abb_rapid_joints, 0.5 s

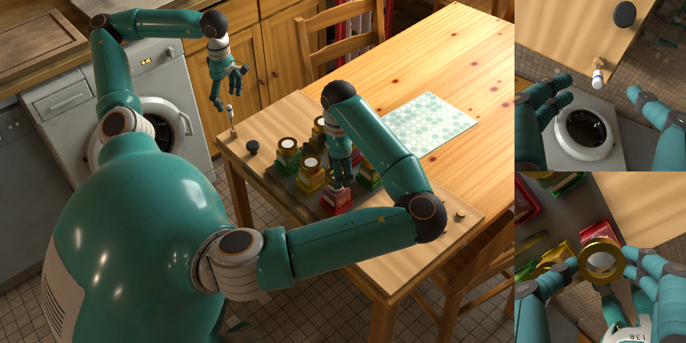R joints 116 59 -60 112 100 -102 -162, 460 -100 885, 0 0 -100, -45 -89 0, 46, tips 0 -32 145, 12 31 147, -12 31 146. L joints 146 100 -99 123 -69 91 -105, 417 306 910, -1 1 -100, -91 -41 1, 62, tips 0 40 145, 12 -39 146, -12 -40 147. Torso joints 320. Base. Camera -91 -668 1747, 35 60 -73, 79 -60 -11
T_ROB_R: MoveAbsJ [116.0,58.8,-59.7,112.0,100.1,-101.7,-161.9], vmax, fine, tool0;
T_ROB_R: g_MoveTo 45.6;
T_ROB_R: Set_thumb [0.0,-31.5,145.1];
T_ROB_R: Set_index [11.5,31.2,146.7];
T_ROB_R: Set_middle [-11.5,31.2,146.4];
T_ROB_L: MoveAbsJ [145.7,100.0,-98.7,122.9,-68.7,91.3,-104.7], vmax, fine, tool0;
T_ROB_L: g_MoveTo 62.4;
T_ROB_L: Set_thumb [0.0,40.1,145.1];
T_ROB_L: Set_index [11.5,-39.1,146.2];
T_ROB_L: Set_middle [-11.5,-39.7,146.6];
Set_torso [319.5];
Set_base [0.0,0.0,0.0];

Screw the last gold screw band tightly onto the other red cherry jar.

T_ROB_R: MoveAbsJ [113.4,58.9,-60.6,113.2,97.6,-99.9,-161.9], vmax, fine, tool0;
T_ROB_R: g_MoveTo 30.9;
T_ROB_R: Set_thumb [0.0,-11.0,139.3];
T_ROB_R: Set_index [11.5,14.7,142.9];
T_ROB_R: Set_middle [-11.5,14.8,142.6];
T_ROB_L: g_MoveTo 63.4;
T_ROB_L: Set_thumb [0.0,40.8,145.1];
T_ROB_L: Set_index [11.5,-39.5,146.2];
T_ROB_L: Set_middle [-11.5,-40.9,146.7];
Set_base [-0.2,0.1,0.0];
